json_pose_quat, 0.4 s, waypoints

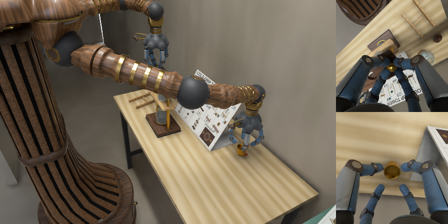R 806 -409 809, 0 0 -100, 59 81 1, 68, tips 0 -44 179, 44 0 179, 0 43 179, -43 0 179. L 524 61 1075, 0 0 -100, -17 99 0, 20, tips 0 19 178, 20 -1 178, -1 -20 178, -20 0 178. Base. Camera 91 -1104 1642, 32 75 -58, 92 -39 0
{"right": {"position": [0.806, -0.409, 0.809], "rotation": [0.001, 0.309, 0.951, 0.002], "gripper": 0.068, "thumb": [0.000, -0.044, 0.179], "index": [0.044, 0.000, 0.179], "middle": [0.000, 0.043, 0.179], "ring": [-0.043, 0.000, 0.179]}, "left": {"position": [0.524, 0.061, 1.075], "rotation": [0.001, 0.085, -0.996, 0.001], "gripper": 0.020, "thumb": [0.000, 0.019, 0.178], "index": [0.020, -0.001, 0.178], "middle": [-0.001, -0.020, 0.178], "ring": [-0.020, 0.000, 0.178]}, "base": [0.000, 0.000, 0.000]}

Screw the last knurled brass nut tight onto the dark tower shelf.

{"right": {"position": [0.806, -0.410, 0.810]}, "left": {"position": [0.523, 0.060, 1.074], "rotation": [0.002, -0.295, -0.955, -0.001], "gripper": 0.004, "thumb": [0.001, 0.010, 0.173], "index": [0.008, -0.001, 0.172], "middle": [0.000, -0.007, 0.171], "ring": [-0.007, 0.000, 0.172]}}
